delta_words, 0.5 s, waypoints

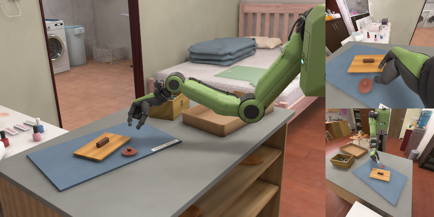R -130 505 1190, -39 83 -40, -71 0 70, 17, tips 15 24 124, 15 69 125, 6 44 74, -10 40 66. Base. Camera 608, -2 35 94, 100 5 0

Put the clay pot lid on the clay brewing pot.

R left 19 down 44 near 53 tipnear 1 ccw 5 tipleft 1 open 1t500500500i500500500m500500500r500500500
